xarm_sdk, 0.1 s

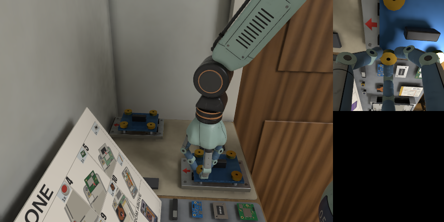R 377 -86 63, 1 1 -100, -91 42 -1, 22, tips 0 -19 146, 16 10 146, -17 10 147. Base. Camera 448 419 519, 4 -86 -50, -100 -5 2
arm.set_servo_cartesian([376.6, -85.5, 62.9, -179.7, 1.1, -114.9])
arm.set_gripper_position(134)
arm.move_thumb(0.0, -18.8, 146.3)
arm.move_index(16.5, 9.7, 146.0)
arm.move_middle(-17.3, 9.5, 146.5)
base.move(0.0, 0.0, 0.0)

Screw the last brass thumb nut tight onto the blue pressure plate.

arm.set_servo_cartesian([376.4, -83.3, 57.0, -180.2, 0.5, -114.9])
arm.set_gripper_position(41)
arm.move_thumb(0.0, -11.6, 143.3)
arm.move_index(8.3, 4.5, 142.0)
arm.move_middle(-7.9, 3.6, 142.3)
base.move(0.0, -0.1, 0.0)
